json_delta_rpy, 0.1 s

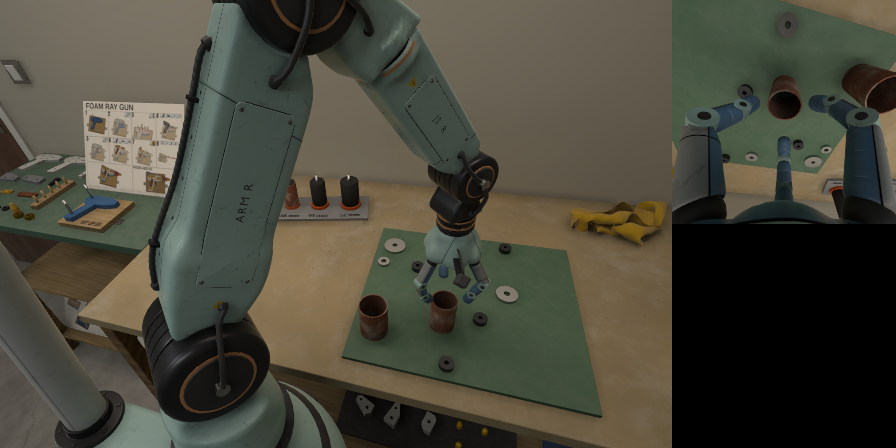R 298 -259 117, 0 0 -100, 30 95 0, 63, tips 0 -39 147, 34 20 147, -34 20 146. Base. Camera -204 -253 664, 73 29 -62, 30 -95 -9

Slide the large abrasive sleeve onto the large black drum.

{"arm": {"position": {"x": 0.6, "y": 0.2, "z": -10.5}, "grip": 0.45}}
